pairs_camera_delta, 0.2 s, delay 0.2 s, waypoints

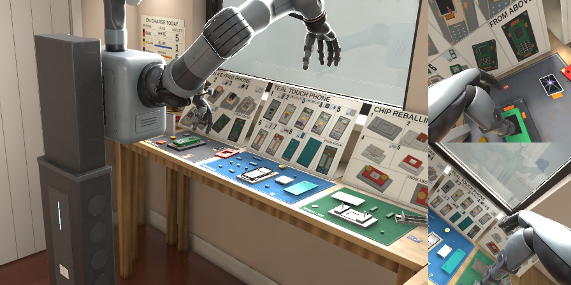R 306 -237 1455, -3 95 32, 67 -23 71, 96, tips 17 -13 122, 29 106 123, 6 107 125, -18 107 121. L -58 -59 2074, -24 97 -1, -51 -13 -85, 47, tips 17 -3 124, 27 -90 125, 6 -44 75, -13 -40 67. Base. Camera 667, 3 -95 -32

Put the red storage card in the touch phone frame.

R: position x=+0 y=+0 z=+0 rotation rx=-0.3 ry=+0.1 rz=+0.3 | L: position x=+4 y=+12 z=+2 grip=-1 thumb thumb_x=-1 thumb_y=+0 thumb_z=+0 index index_x=+0 index_y=+0 index_z=+0 middle middle_x=+0 middle_y=+0 middle_z=+0 ring ring_x=+0 ring_y=+0 ring_z=+0
